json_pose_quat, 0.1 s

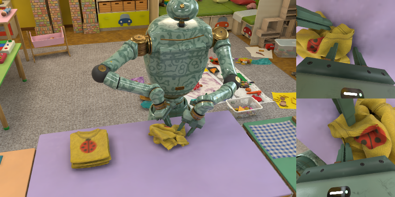R 442 -153 761, 24 32 -91, 78 -63 -1, 2. L 511 -96 765, -15 -40 -90, 28 86 -43, 47. Base. Camera 1509 -517 1683, -81 19 -55, 23 97 -1
{"right": {"position": [0.442, -0.153, 0.761], "rotation": [0.095, -0.884, -0.419, -0.183], "gripper": 0.002}, "left": {"position": [0.511, -0.096, 0.765], "rotation": [0.041, -0.157, -0.963, 0.214], "gripper": 0.047}, "base": [0.000, 0.000, 0.000]}

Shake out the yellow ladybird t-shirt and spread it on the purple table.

{"right": {"gripper": 0.000}, "left": {"gripper": 0.007}}
